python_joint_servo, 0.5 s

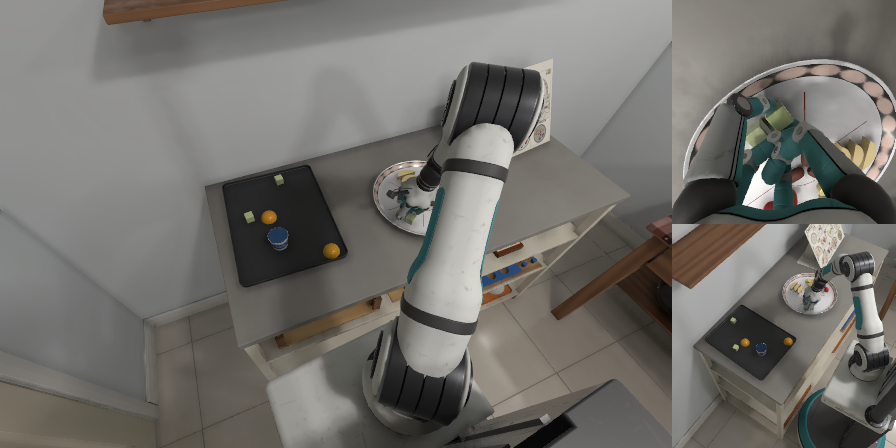R joints 43 40 104 28 35 -5, 507 -323 868, 24 14 -96, 49 -87 -1, 17, tips 0 -29 148, -20 7 92, 6 8 147, -7 8 147, 13 4 120. Torso joints 700. Base. Camera 10 153 1640, 55 -26 -79, -43 -90 0
arm.servo_j([0.746, 0.696, 1.814, 0.484, 0.604, -0.090])
arm.gripper.move(0.017)
arm.move_thumb(0.000, -0.029, 0.148)
arm.move_index(-0.020, 0.007, 0.092)
arm.move_middle(0.006, 0.008, 0.147)
arm.move_ring(-0.007, 0.008, 0.147)
arm.move_little(0.013, 0.004, 0.120)
torso.move(0.700)
base.move(0.000, 0.000, 0.000)

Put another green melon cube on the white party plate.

arm.servo_j([0.746, 0.696, 1.816, 0.486, 0.601, -0.092])
arm.gripper.move(0.033)
arm.move_thumb(0.000, -0.035, 0.145)
arm.move_index(-0.020, 0.007, 0.093)
arm.move_middle(0.010, 0.015, 0.147)
arm.move_ring(-0.012, 0.015, 0.148)
arm.move_little(0.016, 0.005, 0.117)
